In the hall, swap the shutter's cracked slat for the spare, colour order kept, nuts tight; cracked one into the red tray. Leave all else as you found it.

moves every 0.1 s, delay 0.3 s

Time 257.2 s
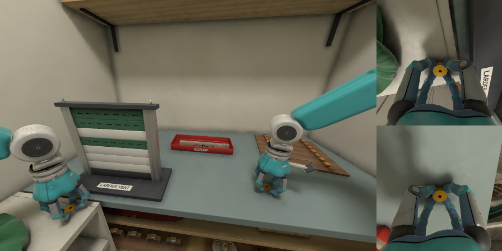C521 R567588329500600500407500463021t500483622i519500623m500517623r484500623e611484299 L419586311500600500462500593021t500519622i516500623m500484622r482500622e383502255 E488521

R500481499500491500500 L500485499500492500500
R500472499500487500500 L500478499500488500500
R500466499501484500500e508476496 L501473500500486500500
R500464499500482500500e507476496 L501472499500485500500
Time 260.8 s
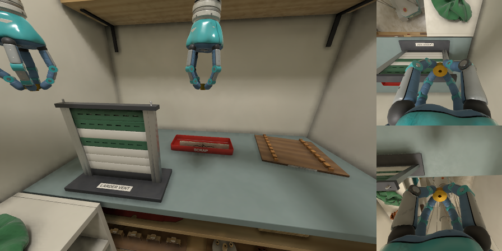C521 R505506334500600500561500421020t500483622i518500623m500517623r485500623e573446305 L414504327500600499424500435021t500518622i516500623m500484622r482500622e384463262 E488521

R454499502500493501500m502481490 L490500530500486500500
R465499501500494501500m502481490 L491499523501489501500t500487494i481501490m499517492r518501491
R477499501501496500500m502481490 L494499515501493501500
R489498500m502481490 L497497507501496500500
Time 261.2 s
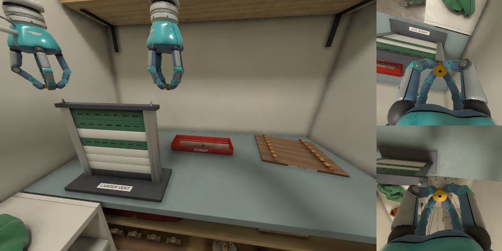C521 R485506335500600500569500428020t500483622i518500623m500517623r485500623e555450305 L410504339500600499438499421021t500518622i516500623m500484622r482500622e393463268 E488521

Rm502481490
Rm502481490
Rm502482490
R500498499m502482490
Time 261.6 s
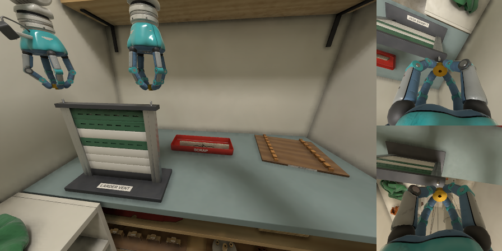C521 R476506335500600500573500431020t500483622i518500623m500517623r485500623e541453301 L408505346500600500446500416021t500518622i516500623m500484623r482500622e403463274 E488521

Rm502482490
R500499499m502482490 L500500498
R499504500499500500500m502482490 L501504498
R497508500m502482491 L501508498
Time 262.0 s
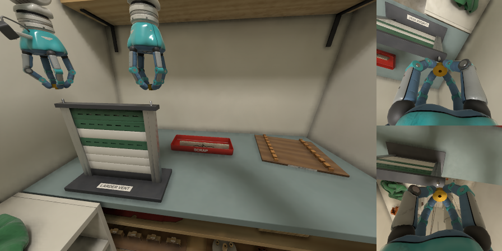C521 R476506335500600500573500431020t500483622i518500623m500517623r485500623e542453301 L408505346500600500446500416021t500518622i516500623m500484623r482500622e403462274 E488521

R497510500m502482491e495504499 L501510499
R498510500m502482491 L501509499
R499508499m502482490 L501507498
R500507499m502481490 L500506498
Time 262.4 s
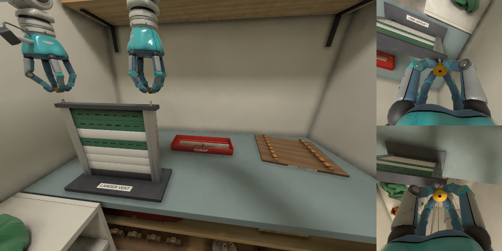C521 R475509336500600499573500431020t500483622i518500623m500517623r485500623e540455301 L408508345500600500446500416021t500518622i516500623m500484623r482500622e402464273 E488521

R500505499m502481490 L500505499
R500503499m502482490r518500490 L500504499
R500503499m502482490 L501503499
R500505498m502482491 L500503499
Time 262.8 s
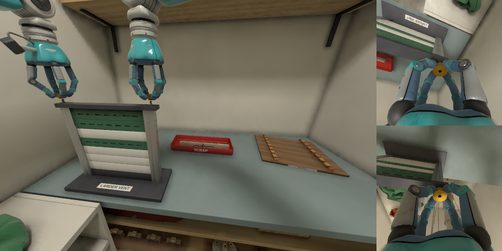C521 R475513336500600499573500431020t500483622i518500623m500517623r485500623e540456301 L408511345500600500446500416021t500518622i516500623m500484623r482500622e400466273 E488521

Rm502482491 L500502499499500500500t500487493i482501490m499517490r518501490
Rm502482491 Li482501490m499517490r518501490
Rm503482491 Li482501490m499518490r519501490
Rm503482491 Li482501490m499517491r519501490
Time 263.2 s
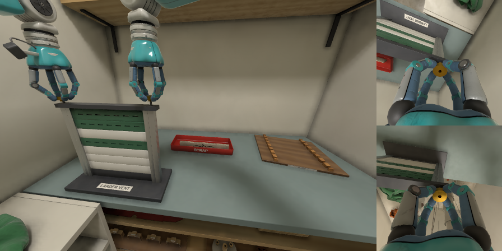C521 R475514336500600500573500431020t500483622i518500622m500517622r485500623e540457302 L408513345500600500446500416021t500518622i516500623m500484623r482500622e400467273 E488521

R501503499m503482491
R501499499m503482491
R500494499m503482491 Lm499518491
R500488499m503482491 Lm499517491
